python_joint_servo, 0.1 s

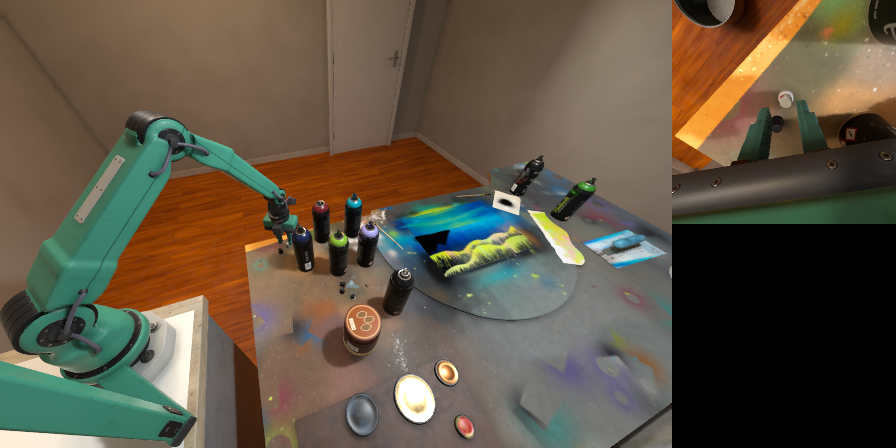R joints 8 50 96 34 -24, 489 -69 838, 0 0 -100, 28 -96 0, 28. Camera 54 -485 1499, 64 30 -71, 43 -91 0
arm.servo_j([0.140, 0.879, 1.673, 0.591, -0.421])
arm.gripper.move(0.028)

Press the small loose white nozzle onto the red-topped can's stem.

arm.servo_j([0.141, 0.888, 1.653, 0.600, -0.422])
